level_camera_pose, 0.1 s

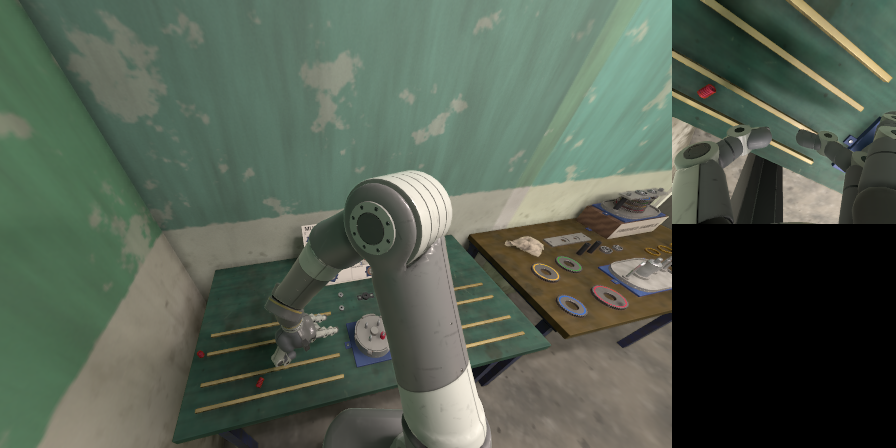R -116 777 324, 1 100 1, 75 -2 66, 29, tips 0 -27 158, 30 123 158, 0 25 160, -30 125 157. Base. Camera 864, 0 63 78, 100 0 0
R471694331501600501575498566029t500500500i500500500m500500500r500500500 B500500500

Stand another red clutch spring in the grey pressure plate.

R470694330501600502571498571030i500502499r500499501
